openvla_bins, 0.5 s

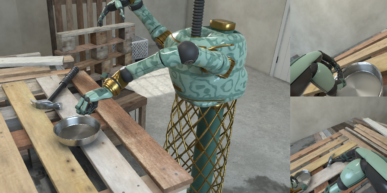R -129 -292 1111, -7 90 -44, -93 10 34, 81, tips 13 -10 103, 18 89 104, 3 90 105. L -202 62 928, -49 85 19, 46 7 88, 0, tips 15 -33 90, 17 -43 92, 5 -37 54. Camera 674, 3 -90 -44

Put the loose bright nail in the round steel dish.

128 128 128 128 128 128 255 128 128 128 128 128 128 128 128 128 118 136 125 115 150 133 0 128 128 128 128 128 128 128 128 128
